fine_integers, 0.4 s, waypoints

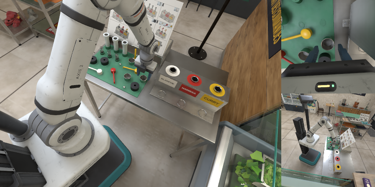R 527 54 60, 0 0 -100, 33 -95 0, 58. Base. Camera 124 -260 687, 41 32 -85, 72 -69 9
52688,5400,6042,30950,5176,60,5831,0,0,0

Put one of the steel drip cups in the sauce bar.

52593,5471,2877,30950,5182,60,1831,0,0,0
